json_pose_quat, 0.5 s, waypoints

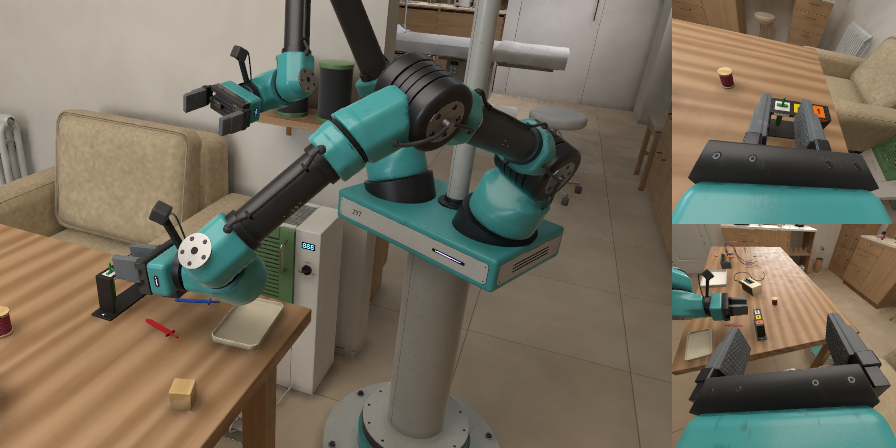R 531 -229 270, 98 15 -12, 18 -95 25, 94. L 785 -47 103, 45 -88 -14, -89 -46 0, 31. Camera 1102 746 561, -63 -65 -42, -74 67 6
{"right": {"position": [0.531, -0.229, 0.270], "rotation": [0.034, 0.734, 0.154, 0.661], "gripper": 0.094}, "left": {"position": [0.785, -0.047, 0.103], "rotation": [0.341, 0.643, -0.395, 0.560], "gripper": 0.031}}

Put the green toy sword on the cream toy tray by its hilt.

{"left": {"position": [0.800, -0.083, 0.098], "gripper": 0.016}}
